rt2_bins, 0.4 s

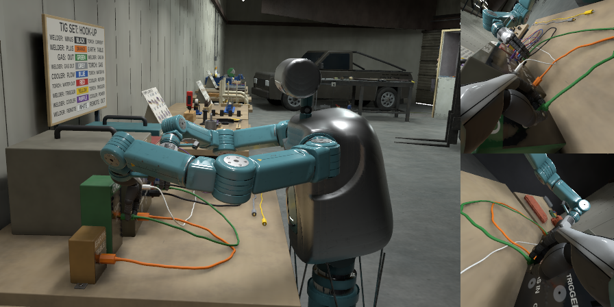R 567 49 922, 14 22 -97, -6 98 21, 11, tips 15 33 124, 24 58 125, 7 58 126. L 617 286 909, 11 0 -99, 0 100 0, 10, tips 15 -33 124, 24 -58 126, 6 -58 125. Base. Camera 313 1412 1324, 3 -98 -21, -100 -4 3

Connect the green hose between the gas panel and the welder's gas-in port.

0 128 128 128 128 128 128 255 128 128 128 128 128 128 128 128 128 135 130 127 128 128 128 255 128 128 128 128 129 128 128 128 127 128 128 128
